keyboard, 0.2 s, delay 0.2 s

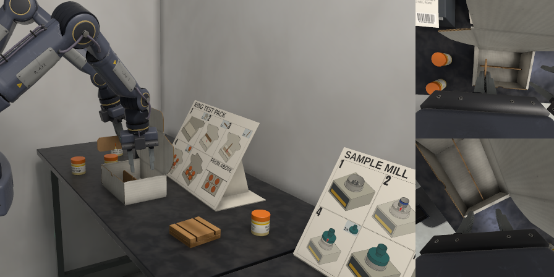R -196 468 1377, 6 99 12, 98 -9 19, 50. L -286 416 1521, 21 97 14, 53 1 -85, 2. Base. Camera 587, 1 26 97, 100 -2 0

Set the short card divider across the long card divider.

R> d33 f1 s24 i3 e8 l1 z30 L> d18 f21 s11 x2
